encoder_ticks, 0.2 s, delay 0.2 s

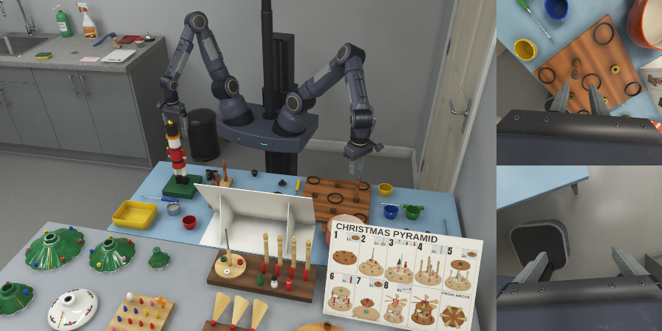R joints 10 2 -23 127 -24 42 -17, 271 -379 891, 0 0 -100, 0 -100 0, 110. L joints 71 24 38 85 -33 67 -144, 366 550 930, 0 -1 -100, 88 -48 0, 33. Torso joints 477. Base. Camera 1704 822 1902, -71 -40 -58, -45 89 -6
2167,2067,1785,3498,1772,2530,1859,110,2851,2317,2483,3012,1674,2813,404,33,477,0,0,2048

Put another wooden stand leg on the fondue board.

2167,2066,1785,3498,1772,2530,1858,110,2732,2222,2470,3158,1707,2780,767,36,477,0,0,2048
